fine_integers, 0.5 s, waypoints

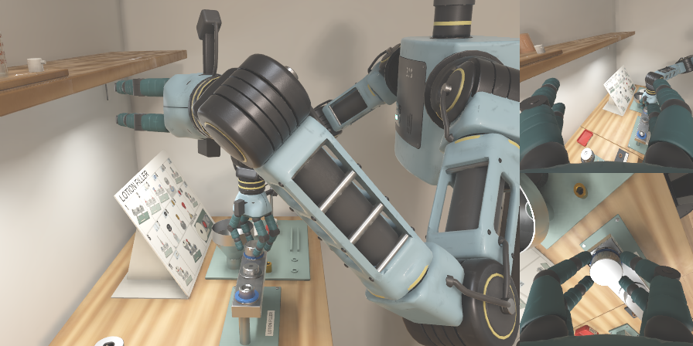R 420 -105 139, 0 0 -100, -81 59 -1, 34, tips 19 -25 131, 19 25 131, -19 24 131, -19 -25 131. L 461 310 532, 48 -87 -10, -88 -48 -9, 112, tips 19 66 131, 19 -66 131, -19 -66 131, -19 66 131. Base. Camera 323 864 619, 8 -95 -30, -100 -7 -3
41985,-10486,13860,-14217,27989,-74,3395,1904,-2528,13105,1857,2487,13116,-1857,2444,13053,-1857,-2531,13144,46106,30991,53246,16408,-10698,15621,11170,1856,6612,13103,1857,-6615,13100,-1857,-6615,13101,-1857,6616,13100,0,0,0

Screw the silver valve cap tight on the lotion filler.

41996,-10485,13813,-10333,29621,0,930,1906,-1603,12917,1857,1245,12836,-1857,1324,12849,-1857,-1221,12849,46138,30989,53237,16408,-10711,15628,11170,1856,6612,13103,1857,-6616,13100,-1857,-6616,13100,-1857,6616,13100,36,18,2
